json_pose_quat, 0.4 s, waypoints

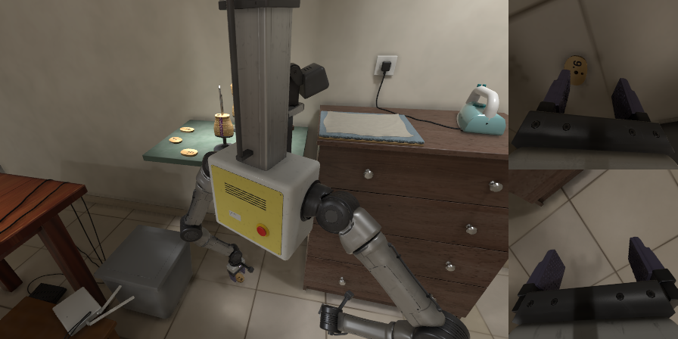R 88 -291 317, 58 0 -82, 0 -100 0, 94. L 121 274 90, 0 -7 -100, -100 7 0, 62. Base. Camera -531 -391 1340, 67 53 -51, 61 -79 -3
{"right": {"position": [0.088, -0.291, 0.317], "rotation": [0.000, -0.953, -0.001, -0.303], "gripper": 0.094}, "left": {"position": [0.121, 0.274, 0.090], "rotation": [0.026, 0.682, -0.730, 0.026], "gripper": 0.062}, "base": [0.000, 0.000, 0.000]}

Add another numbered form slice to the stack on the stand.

{"right": {"position": [0.087, -0.292, 0.317]}, "left": {"position": [0.150, 0.290, 0.076], "rotation": [0.000, 0.653, -0.757, 0.002]}}
